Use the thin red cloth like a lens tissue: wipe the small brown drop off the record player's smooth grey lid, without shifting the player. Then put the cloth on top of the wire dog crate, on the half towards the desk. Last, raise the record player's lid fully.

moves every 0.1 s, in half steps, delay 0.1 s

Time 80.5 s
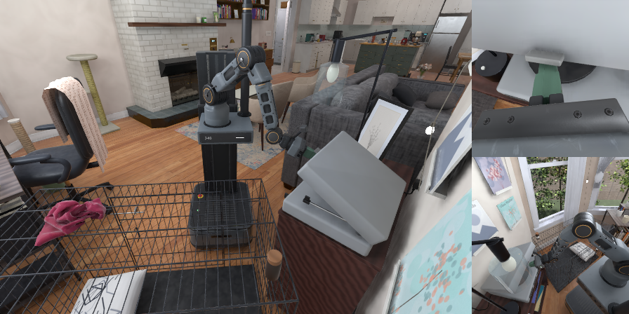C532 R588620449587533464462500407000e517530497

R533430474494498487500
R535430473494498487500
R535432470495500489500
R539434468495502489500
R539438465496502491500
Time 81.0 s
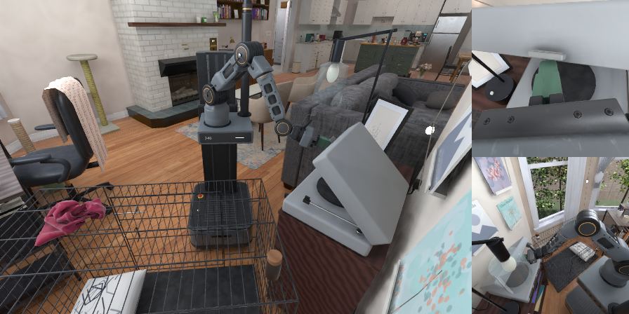C532 R597602442590523464463500407000e515527499

R544442462496502491500
R544444462497504492500
R546446461496504493500
R548448459496504493500
R548454459496504493500
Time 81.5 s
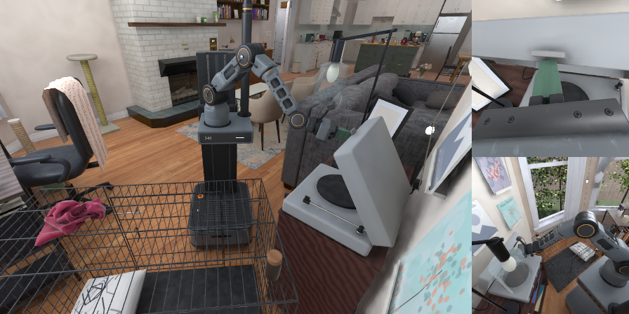C532 R608588431590516460460500408000e517528499

R548456457498506494500
R550460456498508494500
R553462453498510497500
R553466453498510497500
R550468456498510497500
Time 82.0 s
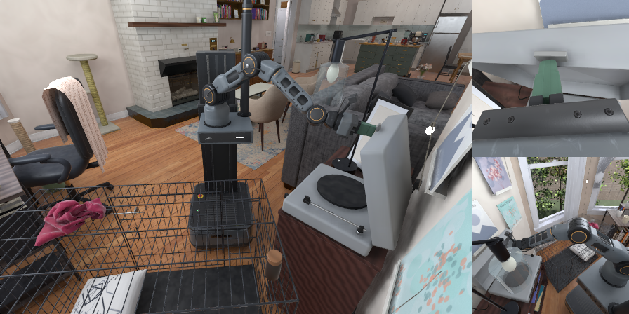C532 R622578419588512454454500411000e522536496

R546474461499510498500
R539480465499508498500
R534484471499506498500
R527488475499504498500
R520490482499504498500
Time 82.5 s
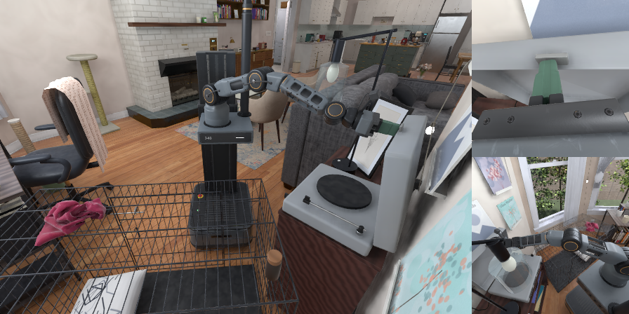C532 R633573410585510448448500415000e529550493

R516492487
R512494490
R511496491498502501500
R509498492
R506498494499502498500
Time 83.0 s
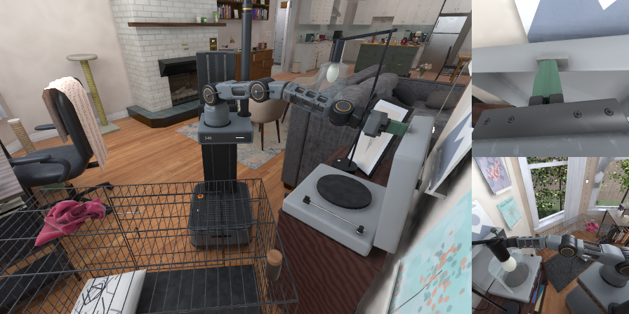C532 R636571407583510446446499416000e532561491

hold
R502500499
hold
hold
R501500502499498498540
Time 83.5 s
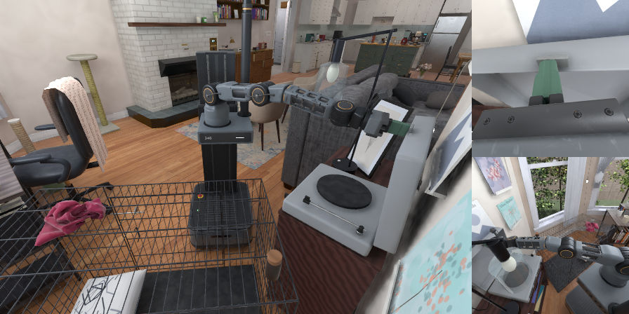C532 R637571406583509445445500416000e533565490

R504500502498496497540
R505500504498496497540
R504500507497494495540
R503500505497494495540
R501500502497494492540
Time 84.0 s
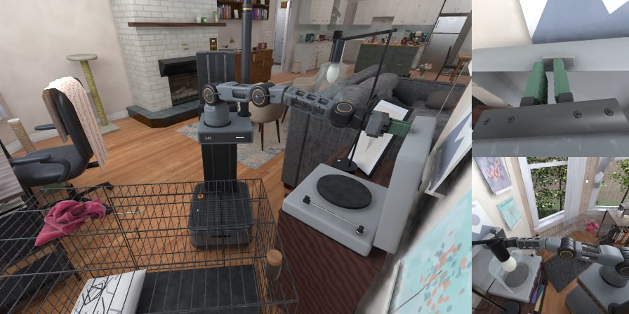C532 R638571407585505448448500414017e533566490

R501500502497496492540
R501500502497496495540
R502500503497494495540
R502502503497494495536
R502502503497494495500
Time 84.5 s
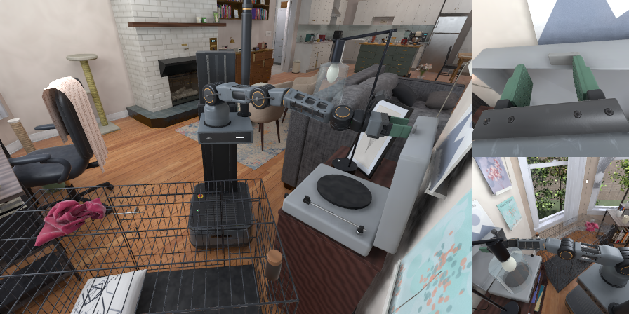C532 R639570409588499453453500412062e533568490

R502500503498496494500
R502500503498496494500
R501500502497496495500
R501502502
R501500502
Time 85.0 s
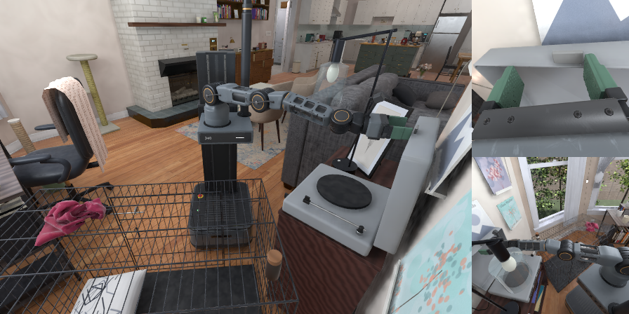C532 R639570409589493456456500410084e533572489

hold
hold
R496500505500498500509
R485500510
R463498517
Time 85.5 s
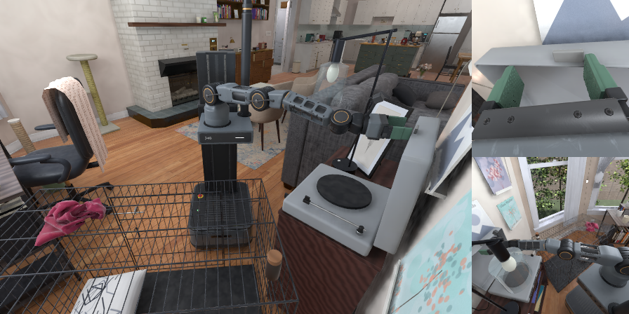C532 R639571410590493456456500410084e533570489

R446498523
R431498530
R425500535
R425498535
R435498533
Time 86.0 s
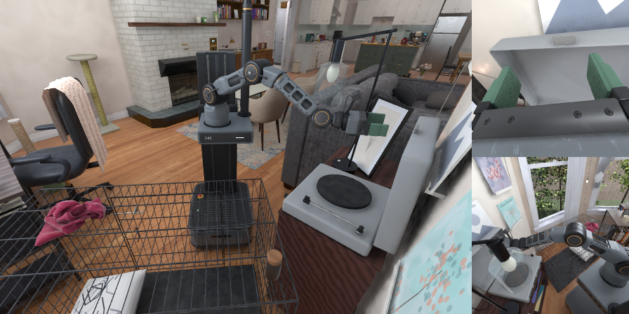C532 R623570418590493456456500410093e525543493

R453500523500500500500
R471500514
R487502506
hold
R500500500
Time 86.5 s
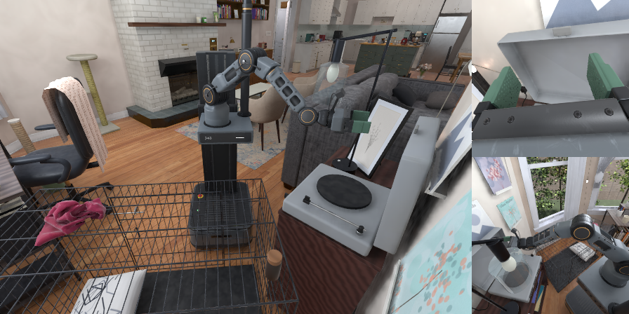C532 R614571422590493456456500410093e519532497

hold
hold
hold
hold
hold
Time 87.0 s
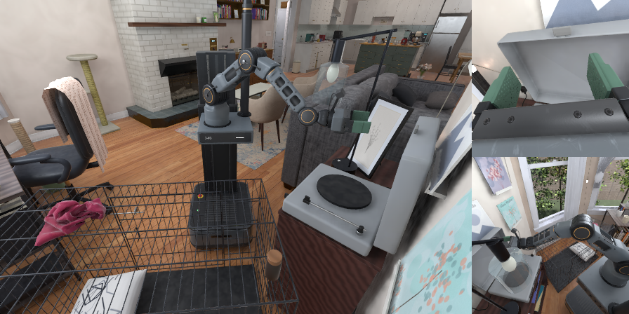C532 R614571422590493456456500410093e519532497

hold
hold
hold
hold
hold
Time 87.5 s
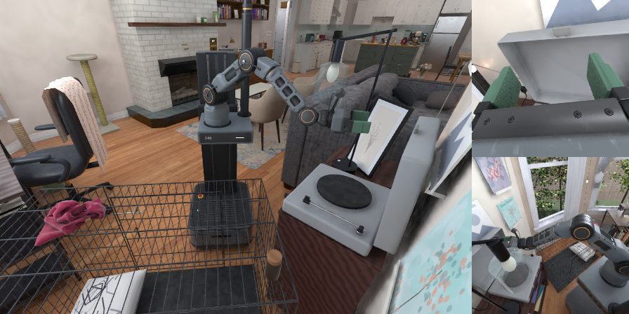C532 R614571422590493456456500410093e519532497

done
